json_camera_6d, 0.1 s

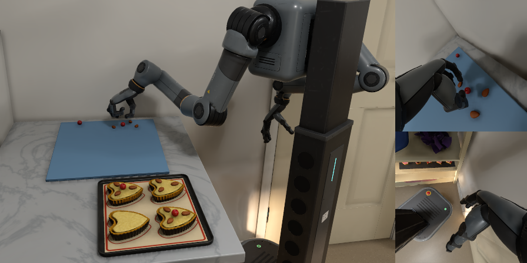R 340 18 1697, 34 94 -3, -77 30 56, 96, tips 17 -13 122, 29 106 123, 6 107 125, -18 107 121. L -297 -51 1584, -3 92 38, 99 -1 12, 11, tips 18 -27 108, 26 -66 109, 6 -44 74, -13 -40 67. Base. Camera 1432, 4 -92 -38
{"right": {"position": [0.340, 0.018, 1.697], "rotation": [-0.539, 0.165, -0.826, -0.772, 0.297, 0.563], "gripper": 0.096, "thumb": [0.017, -0.013, 0.122], "index": [0.029, 0.106, 0.123], "middle": [0.006, 0.107, 0.125], "ring": [-0.018, 0.107, 0.121]}, "left": {"position": [-0.297, -0.051, 1.584], "rotation": [-0.114, -0.382, 0.917, 0.993, -0.013, 0.118], "gripper": 0.011, "thumb": [0.018, -0.027, 0.108], "index": [0.026, -0.066, 0.109], "middle": [0.006, -0.044, 0.074], "ring": [-0.013, -0.040, 0.067]}, "base": [0.000, 0.000, 0.000]}

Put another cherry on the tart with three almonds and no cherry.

{"right": {"position": [0.340, 0.018, 1.697], "rotation": [-0.539, 0.165, -0.826, -0.772, 0.297, 0.563], "gripper": 0.096, "thumb": [0.017, -0.013, 0.122], "index": [0.029, 0.106, 0.124], "middle": [0.006, 0.107, 0.125], "ring": [-0.018, 0.107, 0.121]}, "left": {"position": [-0.298, -0.047, 1.585], "rotation": [-0.113, -0.383, 0.917, 0.993, -0.013, 0.117], "gripper": 0.012, "thumb": [0.018, -0.027, 0.108], "index": [0.026, -0.065, 0.109], "middle": [0.006, -0.044, 0.074], "ring": [-0.013, -0.040, 0.066]}, "base": [0.000, 0.000, 0.000]}
